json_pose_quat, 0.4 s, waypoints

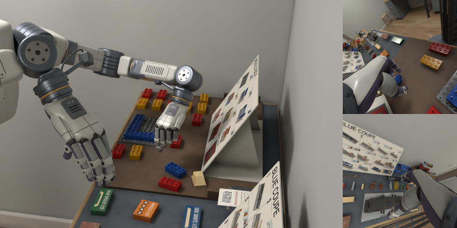R 622 -65 1224, 0 0 -100, 100 0 0, 96, tips 15 -12 123, 21 106 124, 4 106 125, -13 107 122, -28 104 102. L 375 469 937, -1 0 -100, -11 99 0, 27, tips 15 -18 124, 15 -76 125, 6 -44 74, -10 -40 66, -21 -39 60. Base. Camera 1239 -588 1742, -56 70 -45, 77 63 2
{"right": {"position": [0.622, -0.065, 1.224], "rotation": [0.000, 0.707, 0.707, -0.001], "gripper": 0.096, "thumb": [0.015, -0.012, 0.123], "index": [0.021, 0.106, 0.124], "middle": [0.004, 0.106, 0.125], "ring": [-0.013, 0.107, 0.122], "little": [-0.028, 0.104, 0.102]}, "left": {"position": [0.375, 0.469, 0.937], "rotation": [0.005, 0.058, -0.998, -0.002], "gripper": 0.027, "thumb": [0.015, -0.018, 0.124], "index": [0.015, -0.076, 0.125], "middle": [0.006, -0.044, 0.074], "ring": [-0.010, -0.040, 0.066], "little": [-0.021, -0.039, 0.060]}, "base": [0.000, 0.000, 0.000]}

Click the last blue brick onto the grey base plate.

{"right": {"position": [0.621, -0.065, 1.223], "rotation": [0.000, 0.707, 0.707, 0.000]}, "left": {"position": [0.439, 0.441, 0.927], "rotation": [0.002, -0.055, -0.999, -0.002], "gripper": 0.028, "thumb": [0.015, -0.017, 0.124]}}
